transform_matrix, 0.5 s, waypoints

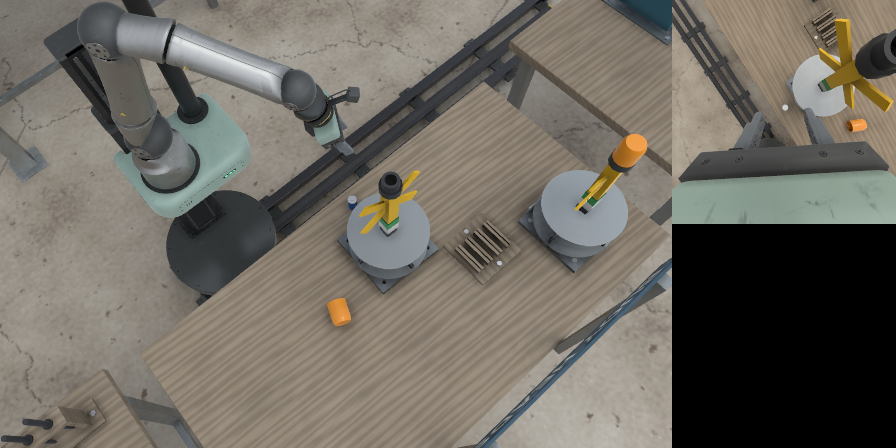R 406 329 1083, 18 33 -93, 88 -47 0, 56. Base. Camera 958 -67 2178, -34 21 -92, 64 76 -7
matrix: 0.440 0.880 0.180 0.406 0.816 -0.475 0.329 0.329 0.375 0.002 -0.927 1.083; gripper: 0.056
base: 0.000 0.000 0.000

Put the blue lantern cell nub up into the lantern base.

matrix: 0.568 0.654 0.500 0.394 0.497 -0.757 0.426 0.329 0.656 0.006 -0.754 0.884
